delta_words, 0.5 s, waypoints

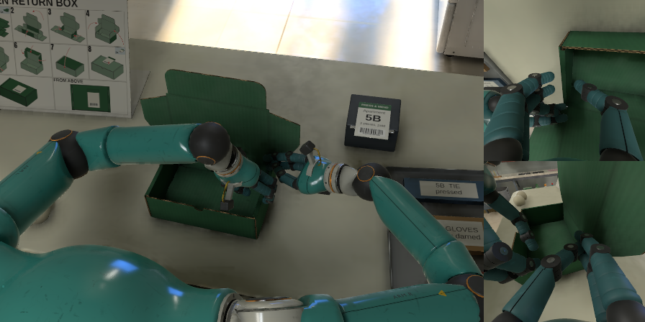R 2 947 809, -81 35 47, 50 0 87, 0, tips 0 25 139, 12 24 156, -12 20 156. L -28 958 759, 31 92 24, -91 21 36, 29, tips 0 24 145, 12 -23 146, -12 -22 147. Base. Camera 1061, -4 75 66, 100 6 0

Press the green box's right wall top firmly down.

R right 0t500508493i500495500m500497498 L right 5 down 59 near 2 tipright 1 close 13t500493500i500507500m500507500 B500500500
